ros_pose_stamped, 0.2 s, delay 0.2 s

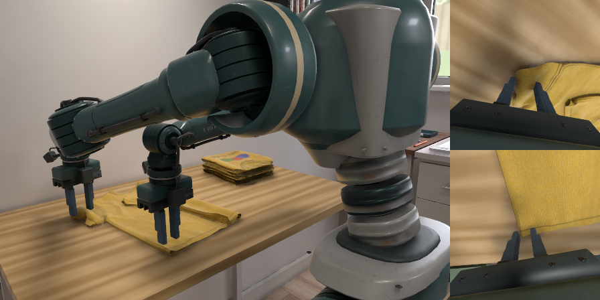R 298 209 839, -1 0 -100, 13 -99 -1, 23. L 605 285 830, 0 1 -100, 27 -96 0, 39. Base. Camera -305 561 1186, 74 -63 -23, -65 -76 -2
right_pose: {position: {x: 0.2978, y: 0.2089, z: 0.8391}, orientation: {x: -0.998, y: -0.063, z: 0.002, w: 0.003}}
right_gripper: {position: 0.0232}
left_pose: {position: {x: 0.6052, y: 0.2848, z: 0.8300}, orientation: {x: -0.990, y: -0.138, z: -0.002, w: 0.002}}
left_gripper: {position: 0.0388}
base: {forward: 0.0000, left: 0.0000, turn_left: 0.000}

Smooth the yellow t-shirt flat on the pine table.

left_pose: {position: {x: 0.6051, y: 0.2849, z: 0.8299}, orientation: {x: -0.990, y: -0.138, z: -0.002, w: 0.003}}
left_gripper: {position: 0.0308}
